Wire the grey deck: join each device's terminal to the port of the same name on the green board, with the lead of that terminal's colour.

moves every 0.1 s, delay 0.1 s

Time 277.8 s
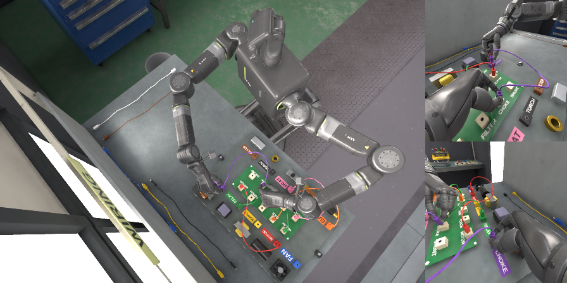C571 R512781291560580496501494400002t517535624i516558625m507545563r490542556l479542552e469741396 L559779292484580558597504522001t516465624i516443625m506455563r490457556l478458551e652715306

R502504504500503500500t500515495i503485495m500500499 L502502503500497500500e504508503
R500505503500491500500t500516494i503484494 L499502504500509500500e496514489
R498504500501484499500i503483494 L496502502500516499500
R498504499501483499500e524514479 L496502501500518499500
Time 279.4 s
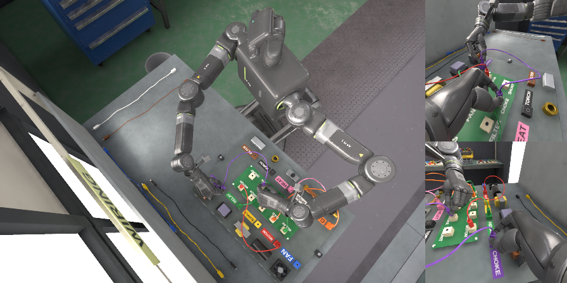C571 R512782291559580512528494404001t516536624i517558626m507545562r490543556l479541550e480744386 L558780292500580560600504495001t517465624i516443625m506455563r490457556l478458551e647722298

R502505504501508500500
R502507506501516500500
R501507507501520500500
R501507506501518499500e483495515
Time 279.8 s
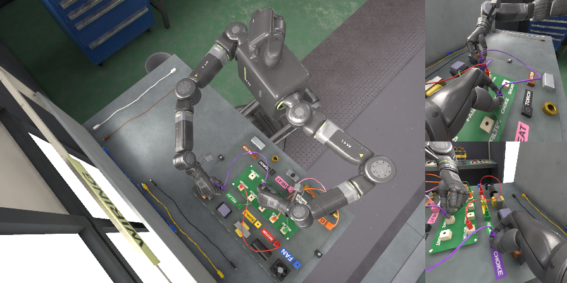C571 R513782291559580506517494402001t517536624i517558626m507545562r490543556l479542550e475745391 L558780292500580560600504495001t517465624i516443625m506455563r490457556l478458551e647722298

R501507504501505499500
R501507502501490499500
R501507500501481499500
R502506500501480499500
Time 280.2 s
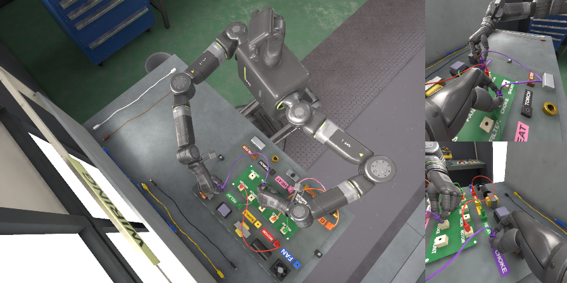C571 R512782291560580501509494401001t517536624i517558626m507545562r490543556l479541550e472744393 L558780292500580560600504495001t517465624i516443625m506455563r490457556l478458551e647722298

R502506502501486499500
hold
hold
hold
